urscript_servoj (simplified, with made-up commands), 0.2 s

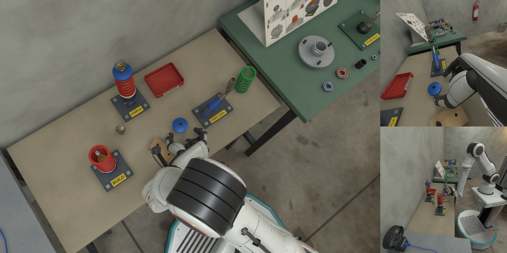R joints -3 39 134 113 -67 71, 468 -214 53, 55 -48 -68, -66 -75 0, 48, tips 22 19 177, 21 114 178, 9 62 105, -14 57 93, -30 55 84. Torso joints 531. Camera 343 91 1092, 11 -31 -94, -82 -56 9
servoj([-0.0553, 0.6867, 2.3354, 1.9683, -1.1699, 1.2416])
rq_move(166)
set_thumb([0.022, 0.019, 0.177])
set_index([0.021, 0.114, 0.178])
set_middle([0.009, 0.062, 0.105])
set_ring([-0.014, 0.057, 0.093])
set_little([-0.030, 0.055, 0.084])
set_torso([0.531])

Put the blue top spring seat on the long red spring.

servoj([-0.0172, 0.7556, 2.2699, 1.9259, -1.1635, 1.2437])
set_index([0.022, 0.113, 0.178])
